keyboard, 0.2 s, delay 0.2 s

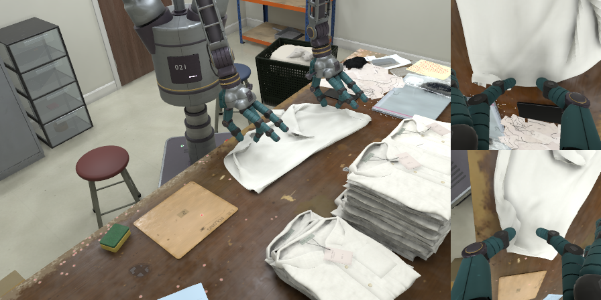R -9 1006 1435, 20 97 -16, 81 -25 -53, 52, tips 0 -41 232, 37 164 206, 0 39 235, -37 164 207. L 392 1049 1714, 17 97 -19, -63 25 73, 52, tips 0 41 232, 37 -164 206, 0 -39 234, -37 -164 207. Camera 1851, -6 60 80, 99 10 0

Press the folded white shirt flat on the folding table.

R> f2 w6 i1 q5 j2 x11 thumb 0 2 -1 index 0 -2 2 middle 0 -4 -2 ring 0 -2 2 L> z2
